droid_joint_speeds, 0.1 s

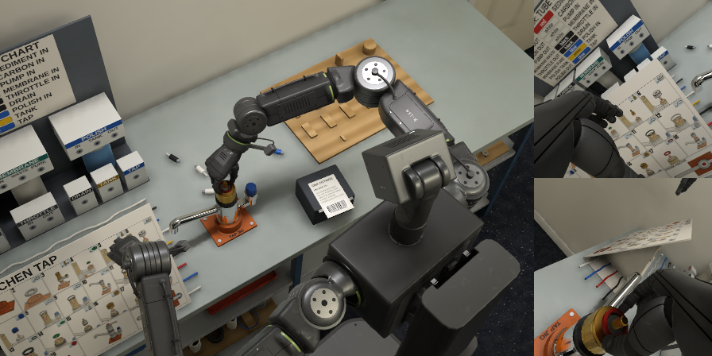R joints 100 12 -103 82 120 -48 -32, 492 110 186, 0 0 -100, -3 100 0, 18, tips 13 18 105, 12 60 106, 5 37 56, -8 35 50, -18 34 46. L joints -67 80 94 125 86 -81 25, 394 410 301, 0 0 -100, -100 0 0, 81, tips 13 10 103, 18 -89 104, 3 -90 105, -11 -90 102, -24 -88 86. Torso joints 701. Base. Camera -263 628 1597, 42 -36 -83, -65 -76 1

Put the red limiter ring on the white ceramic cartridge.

[0.00, 0.00, 0.00, 0.00, 0.00, 0.00, 0.00, 0.81, 0.000, -0.030, 0.010, 0.000, 0.030, 0.010, 0.000, 0.000, 0.000, 0.000, 0.000, 0.000, 0.000, 0.000, 0.000, 0.00, 0.00, 0.00, 0.00, 0.00, 0.00, 0.00, 0.00, 0.000, 0.000, 0.000, 0.000, 0.000, 0.000, 0.000, 0.000, 0.000, 0.000, 0.000, 0.000, 0.000, 0.000, 0.000, 0.000, 0.000, 0.000, 0.00]
